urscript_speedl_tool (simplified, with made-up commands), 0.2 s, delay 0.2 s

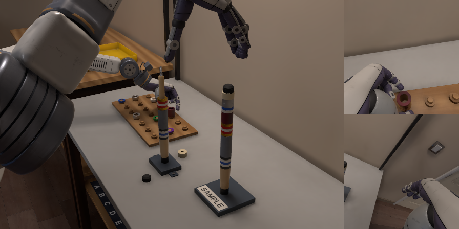R 48 197 639, 0 100 0, 98 0 19, 96, tips 15 -12 123, 21 106 124, 4 106 125, -13 107 122, -28 104 102. L -21 636 1337, 31 87 -40, -79 0 -62, 26, tips 15 -18 125, 15 -75 125, 6 -43 74, -10 -41 66, -21 -39 59. Base. Camera 1424, -1 44 90, 100 3 0

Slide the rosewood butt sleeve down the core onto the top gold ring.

right: speedl(in_tool([0.000, 0.000, 0.000, 0.00, 0.00, 0.00]), a=5)
right: rq_move(0)
right: set_thumb([0.000, 0.000, 0.000])
right: set_index([0.000, 0.000, 0.000])
right: set_middle([0.000, 0.000, 0.000])
right: set_ring([0.000, 0.000, 0.000])
right: set_little([0.000, 0.000, 0.000])
left: speedl(in_tool([-0.005, -0.004, 0.002, 0.00, 0.00, 0.00]), a=5)
left: rq_move(255)
left: set_thumb([0.000, -0.009, 0.000])
left: set_index([0.005, 0.014, 0.001])
left: set_middle([0.000, 0.000, 0.000])
left: set_ring([0.000, 0.000, 0.000])
left: set_little([0.000, 0.000, 0.000])
set_base([0.000, 0.000, 0.00])
